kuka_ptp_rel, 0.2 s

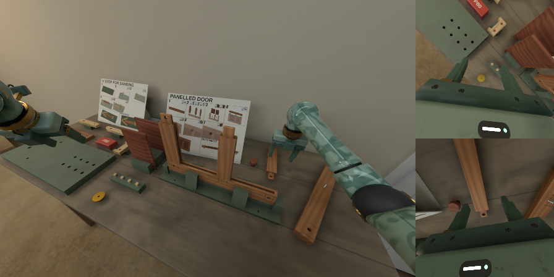R joints 68 29 -34 71 99 -139 93, 616 -315 86, 8 -1 -100, -36 -93 -1, 70. L joints 78 76 -47 110 107 -109 76, 523 440 238, 49 10 -86, 21 -98 0, 72. Torso joints 278. Base. Head 0 36. Camera 178 0 499, 81 0 -59, 0 -100 0

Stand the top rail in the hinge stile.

R: PTP_REL {A1 2.55, A2 -3.68, A3 -0.74, A4 -8.22, A5 -2.19, A6 1.23, A7 -2.37}
L: PTP_REL {A1 0.04, A2 0.01, A3 0.00, A4 0.10, A5 0.04, A6 -0.08, A7 0.12}
